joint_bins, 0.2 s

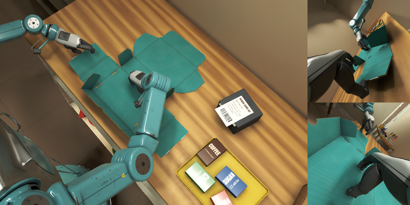R joints 59 9 -52 56 71 -64 -53, 559 -18 796, 1 1 -100, 18 98 1, 72, tips 15 1 124, 20 88 125, 4 88 125. L joints 26 49 -30 87 109 -40 -80, 520 247 823, 36 -31 -88, -38 81 -44, 35, tips 17 -13 110, 15 -82 112, 6 -43 75. Torso joints 294. Base. Camera 217 -461 1858, 29 31 -90, 71 -71 -2

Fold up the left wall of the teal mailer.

128 128 128 128 128 128 128 181 128 128 128 128 128 128 128 128 128 139 133 120 136 118 125 153 84 128 128 128 128 128 128 128 128 128 128 128 128 128
